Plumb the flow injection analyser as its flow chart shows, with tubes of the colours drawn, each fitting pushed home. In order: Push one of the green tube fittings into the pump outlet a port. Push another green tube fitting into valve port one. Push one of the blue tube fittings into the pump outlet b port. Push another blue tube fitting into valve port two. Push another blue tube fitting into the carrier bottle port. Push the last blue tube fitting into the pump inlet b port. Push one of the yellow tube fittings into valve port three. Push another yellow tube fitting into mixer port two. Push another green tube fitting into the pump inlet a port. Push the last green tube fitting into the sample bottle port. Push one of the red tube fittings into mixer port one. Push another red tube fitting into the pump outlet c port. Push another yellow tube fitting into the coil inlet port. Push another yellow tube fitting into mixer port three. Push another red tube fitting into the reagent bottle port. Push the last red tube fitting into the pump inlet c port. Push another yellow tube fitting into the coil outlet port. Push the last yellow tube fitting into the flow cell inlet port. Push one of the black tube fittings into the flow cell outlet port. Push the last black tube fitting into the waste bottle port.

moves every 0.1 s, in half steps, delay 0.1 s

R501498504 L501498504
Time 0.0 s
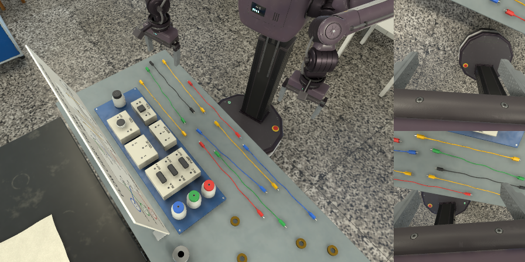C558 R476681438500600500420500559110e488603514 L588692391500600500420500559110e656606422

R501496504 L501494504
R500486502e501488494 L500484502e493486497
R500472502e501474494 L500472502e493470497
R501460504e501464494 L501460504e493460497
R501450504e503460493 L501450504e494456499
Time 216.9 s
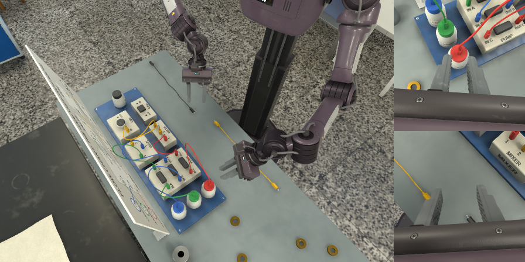C558 R505724422498584446400500503046e470657530 L526714342438578492491502600021e621681396

R502510524 L566496469461528458500e555426424
R502504514500502500500 L583520464456532452500e563424435
L591528461456532450500e550440458
R503500504 L583528464463534447500e516458471
L572524470470534442500e489454467
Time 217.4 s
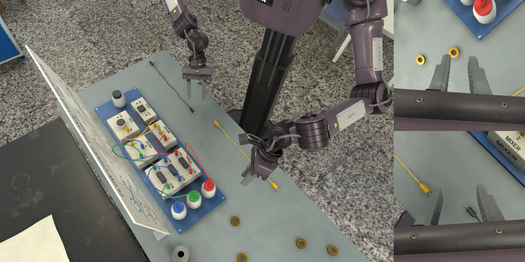C558 R505726427497584446400500506046e470653534 L541711334463590477518532593024e635664380

L570524468472532440500e482448464
L574526466472530440500e484460474
L576526468474530439500
L578526467474532441500
L572524470475530445500
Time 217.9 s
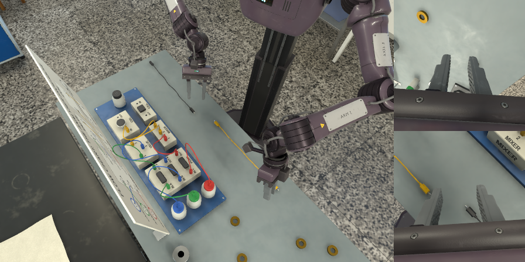C558 R504727427497584446400500506046e470653534 L564719323507588453568530567024e632654373

L567522473478526449500
L555518477481522458500
L545516481484518466500
L535512488488514474500
L525508492491510481500
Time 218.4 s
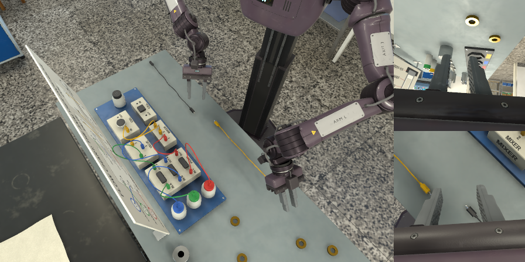C558 R505727427497584446400500506046e470653534 L581725315528569433589506544024e633652373

L514502498494506491500
hold
L500498502500500500500
hold
hold
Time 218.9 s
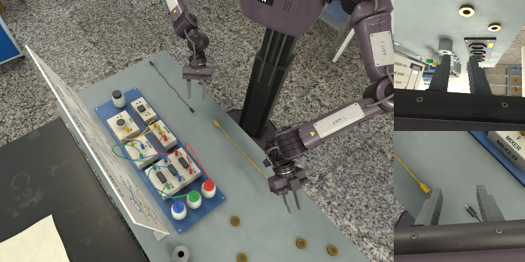C558 R505727427497584446400500506046e470653534 L584727314531563429592500539024e634652372

hold
hold
B498497500
B491489500
B482479500
B473468500
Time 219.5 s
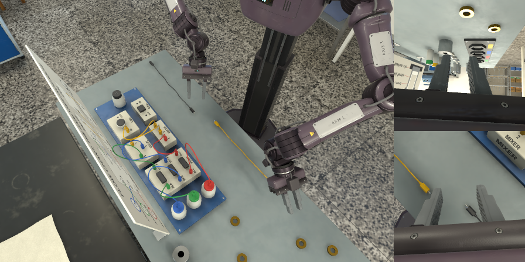C558 R504727429497584446400500506046e469653536 L583727315531564429592500540024e633652375

B467460499
B463456499
B462455499
B464457500
B469463500
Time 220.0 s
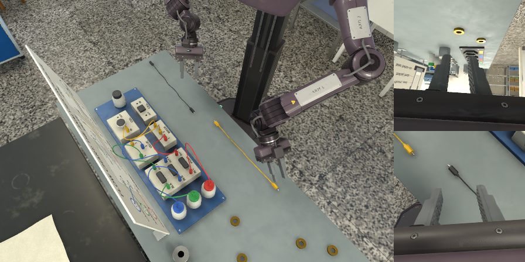C558 R496727458497584446400500506046e462653564 L575726344531563429592500539024e625652402

B476471500
B484481500
B493492500
hold
hold
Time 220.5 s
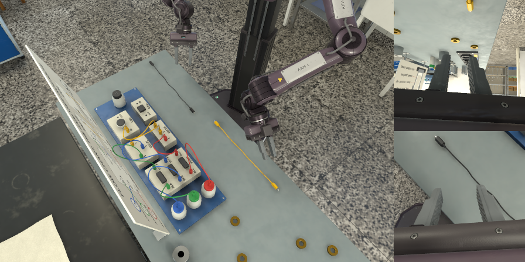C558 R491727475497584445400501506046e457654580 L570726361531563429592499539024e620651419

L512526488500494500500 B500500500
L519550483500488500500
L525570478498484500500
L529582469498480500500
L531584465500480502500
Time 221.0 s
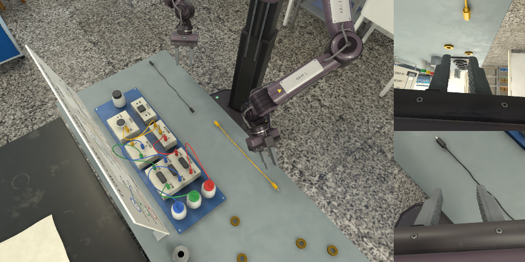C558 R491727474497584446400500506046e457653581 L574737355537563432588500547024e616653419

L527578467500484502500
L522566474500490502500
L518552483500494500500
L511534490498496500500
L506522497
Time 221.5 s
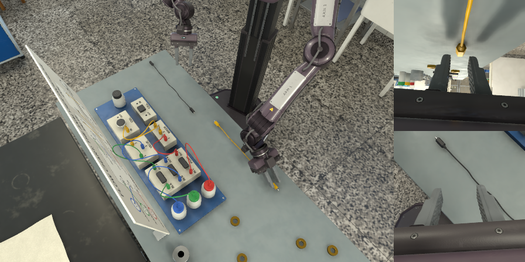C558 R491727474497584446400500506046e457653581 L580757347546563437581499559024e602661424

hold
L502504502
hold
L502504502502500502476
hold
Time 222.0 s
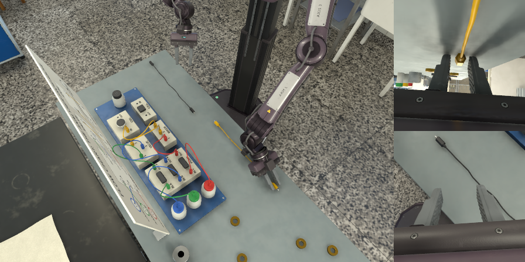C558 R491727474497584446400500506046e457653581 L581760347546562437581500559024e598663425

hold
hold
hold
hold
hold
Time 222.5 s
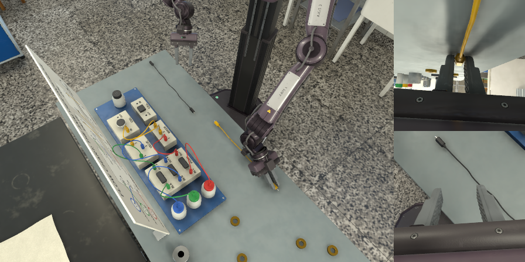C558 R491727474497584446400500506046e457653581 L581760347546563437580500559013e598663425

hold
L494480513
L486452525500502502500
L481424531501502504500
L478410538502502510500
L475404532507504529500
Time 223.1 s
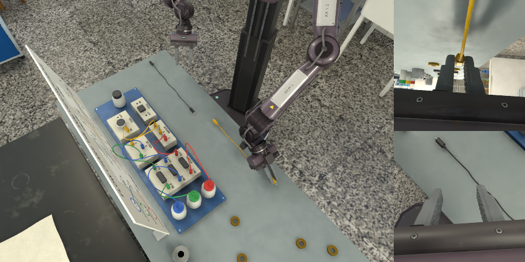C558 R491727474497584446400500506046e457653581 L578751351544564437581501558013e607659422

L474410528512506547500
L476410524513506557500
L476410524513506559500e604442506
L476410524513508559500
L470412527514510561500
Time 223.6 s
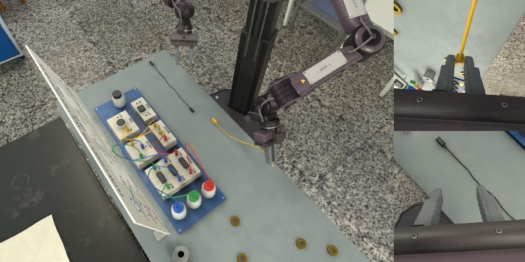C558 R491727474497584446400500506046e457653581 L571727359510581443578529556013e635647420

L467420534514510561500
L460426541513508559500
L444434558513508553500
R502500498 L427440575509508545500
R517506479500498500500 L417454588508506539500
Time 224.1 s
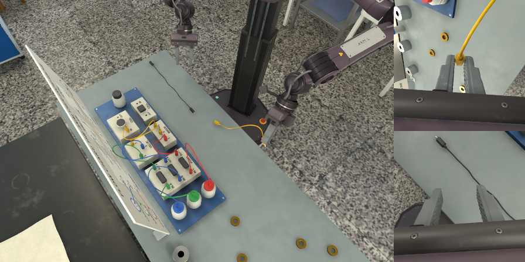C558 R491727474497584446400500506046e457653581 L560707369462580454558559556013e656635429

R533514456500496500500 L414466593508506537500
R552518433500494500500 L416472593508506537500
R566522417500492500500 L418472592508506537500
R574524407500492500500 L419472590510506537500
R574522407498492500500 L421470588508506535500e483528495
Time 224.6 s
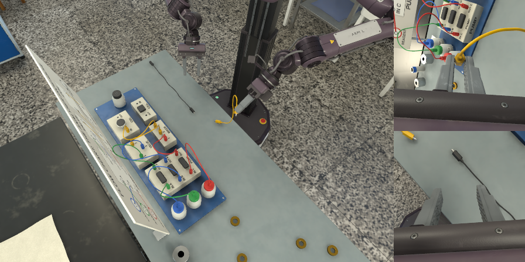C558 R500730462499584446400500502046e464670568 L539698391436567462539571558013e658636431

R569520414498492500500 L435458575507504529500e483520493
R559520426500494500500 L452442556503502522500
R549516437500496500500 L475436532502502510500
R542512449500496500500 L490436514
R530510463498496500500 L498448502
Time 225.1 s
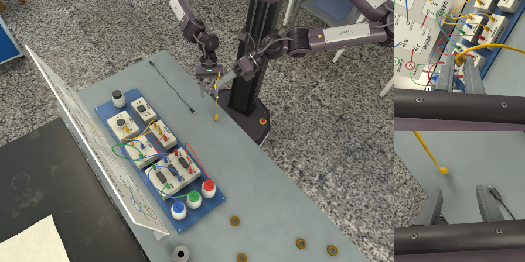C558 R519737436503584446400500495046e476683544 L522685410419550468522575562013e655640429

R522506474e511500466 L500462502
R510502488500498500500e505498479 L501480504
L499492504
hold
hold
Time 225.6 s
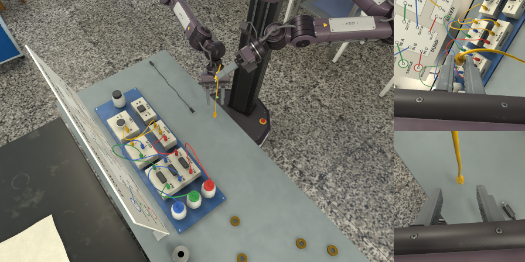C558 R524739429504584446400500492046e479684537 L522676410419550469522575562013e655637429

hold
hold
hold
R499500504 L499500504
hold
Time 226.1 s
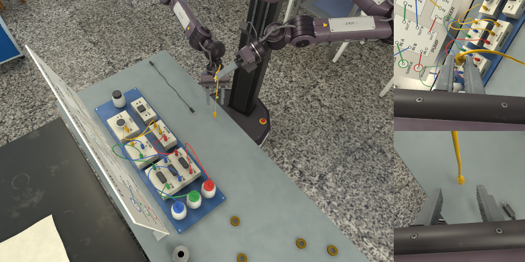C558 R524739430504584446400500492046e479684537 L522676410419550469522575562013e655637429

R499498504
L499498504
hold
hold
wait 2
R499518492
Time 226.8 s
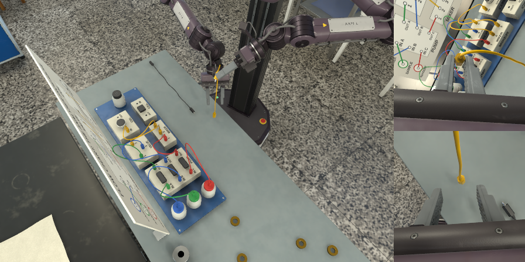C558 R524739430504584446400500492046e479684537 L521676410419550469522575562013e654638428

R497536482
R497540480 L500498502500500502500
R497536480498500500460
R497530484498500500460
R498520490500500500460
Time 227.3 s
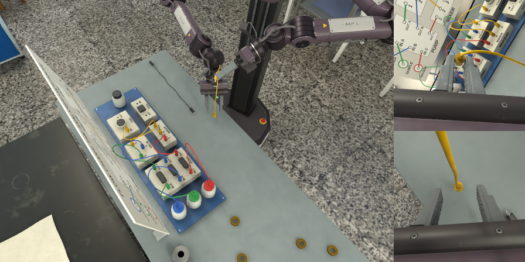C558 R524746426504584446400500493046e481684533 L521676410419549469522575562013e655637429

R500510498
R500502502500500500460
R501500504500500500471
hold
hold
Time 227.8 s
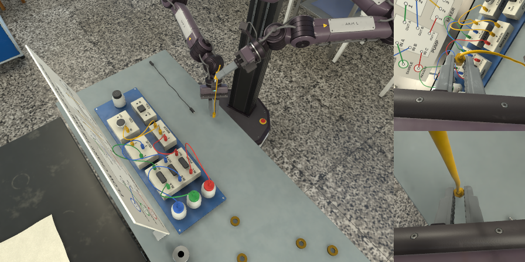C558 R523750423504584446400500493011e482684531 L521676410419549469522575562013e655637429

R500498502
hold
hold
hold
R482474503 L487512494510486500500
R466450505 L475528482523472504500
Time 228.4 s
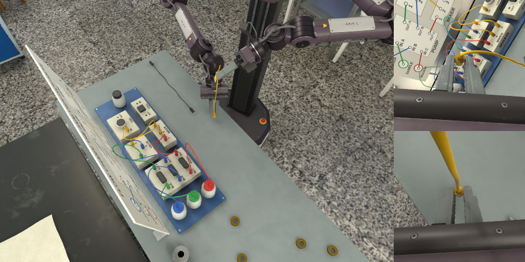C558 R523750424504584446400500492011e482684531 L521677410419550468521575563013e655637429

R450430506 L461542474532460507500
R438418506e476490512 L454550467538452508500
R424416506500502500500 L452554463544446507500
R414420506500506500500 L451558461546444509500
R406426507498510500500 L453558461546444509500
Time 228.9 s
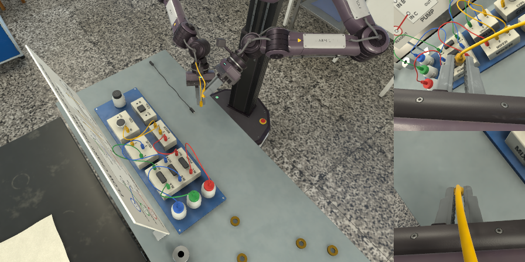C558 R507730425503584446400500494011e476682536 L510690401432558455483547586013e638652424

R404434507498512498500 L455554461544444507500
R408444507498512498500 L458548466540450508500
R418452507498510500500 L463544472535456506500e417532513
R430460505500508500500 L470538476529462505500
R442466505500508500500 L474528480523470506500
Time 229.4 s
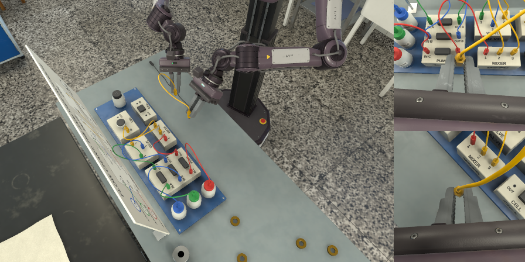C558 R482714426498583444400500503011e471678538 L498704390451573452441512580013e613666427

R458474505 L483522484519478505500
R470482503498504500500 L490514489512484502500
R486490502 L495506495506490501500
hold
R502496502
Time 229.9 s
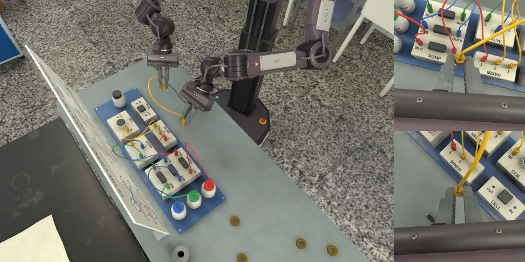C558 R473709427496582444400501507011e468676538 L493709387457578454428500569013e603669430

hold
L502498502
hold
R502500500 L502498502
R504498499 L504496499
hold
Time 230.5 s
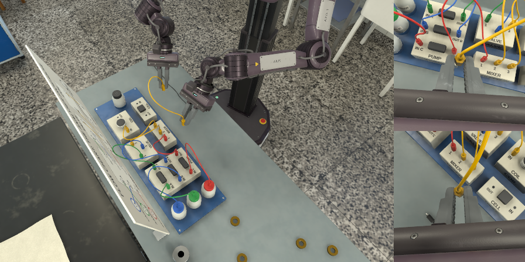C558 R473709426496582444400501507011e468676538 L493709387456578454428500569013e603669430

L502498502
hold
hold
B501498496
B504494484
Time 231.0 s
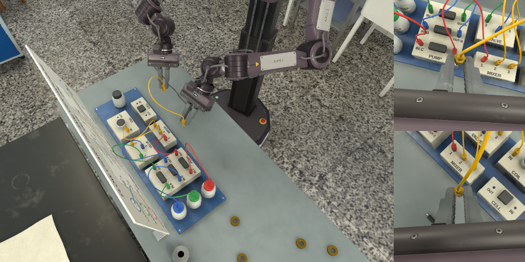C558 R473709426496582444400500507011e468676538 L494709387456578454428500569013e603669430

B508488467
B512483452
R491502506 B514479441
B515478436
B515478437
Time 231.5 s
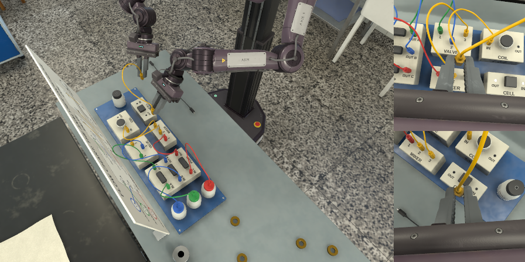C558 R447709444487583445403500524011e461676552 L461709402449578462440500580013e579669427

B514480442
B511484453
B507489468
B503495485
hold
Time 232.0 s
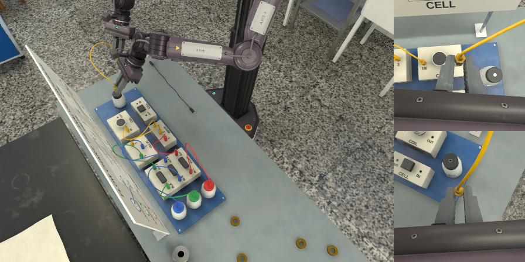C558 R423709469478582448408501540011e456676574 L429709424444578471455501589013e548669428

hold
hold
hold
hold
hold
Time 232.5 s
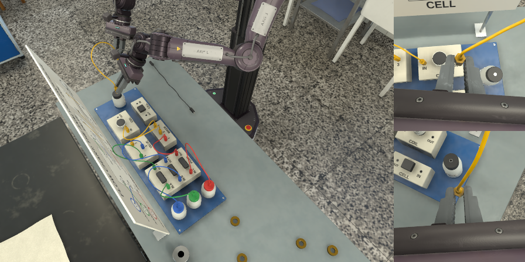C558 R424709468478582448408500540011e456676575 L430709423444578472455500589013e547669428

hold
hold
hold
hold
hold
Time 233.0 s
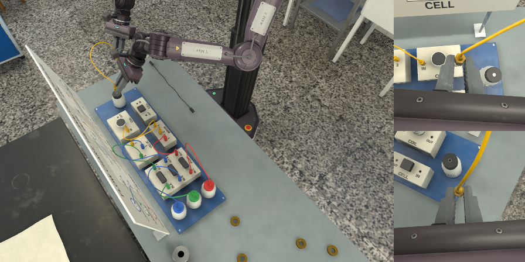C558 R424709468478582448408500540011e455676575 L429709424444577472455500589013e546669428

R500516502 L493528497
R500532502502500502500 L486562490
R502524502 L481584485
R502506500500500500500 L479592483
L481588485500502502500
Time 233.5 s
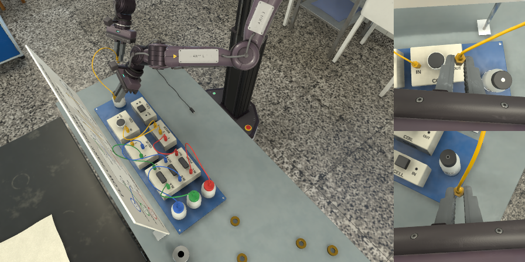C558 R423714468477583449408500540011e456677576 L426724421444578472455500589013e545669429

L488574490
L495556497
L502540500500500500500
L504520501
hold
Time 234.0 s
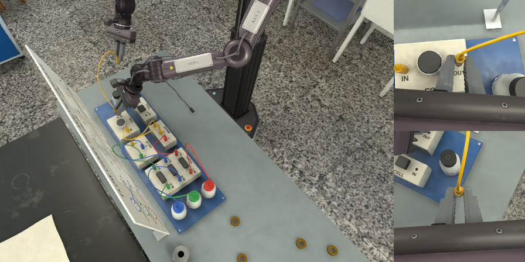C558 R423714468477583449409500540011e456677576 L423740419443578472456500590013e540671433

hold
L502506502
L502514502
L503520504e487496506
L505524503
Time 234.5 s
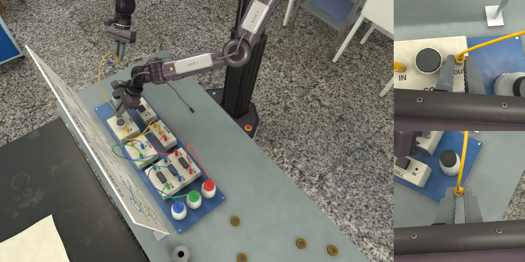C558 R423714468477583449409500540011e456677576 L423743419444578472456500590013e540671434

L507526503
L509532505
L509528505
hold
L507510503
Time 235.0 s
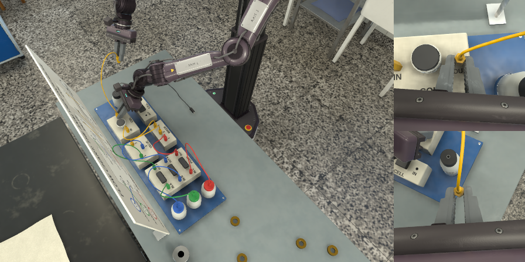C558 R424714468477583449409500540011e456676576 L423746419442576471456500590013e539671435

L505502503
L505500503
hold
hold
R504500499 L505500503500500500510
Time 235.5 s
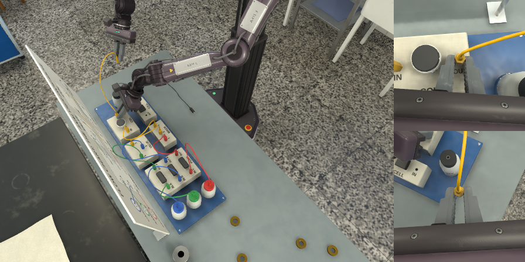C558 R423714468477583449408500540011e456677576 L423746419443577472456500590013e539671435

R506502497 L503500504500500500508
R507500495
R507500495
R505502493
R505502495 L506492501
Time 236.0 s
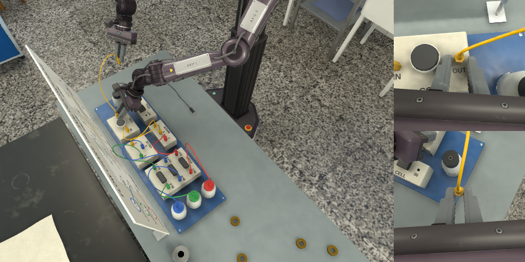C558 R424715466477583449408500540011e457677575 L423746420443577472456500590020e539671435

R505500495 L517468507
R507500495 L531442513
R507500495 L537412516
R509502492 L537390514500500500503e534490470
R514506484 L527376506e517486477
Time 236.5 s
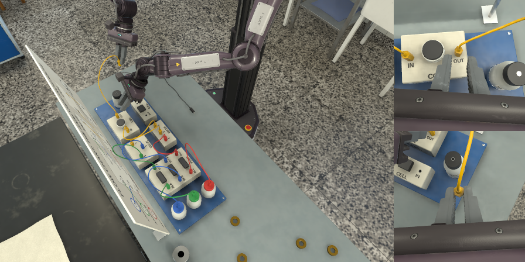C558 R425715465477583449408500540011e457677574 L429731423443577472456500590021e547671430

R519512469 L525380494e508490487
R535526440 L557414475e536496484
R553540413 L594456456e573498478
R561548403 L611484450e591492475
R557550412 L608494452e592484477
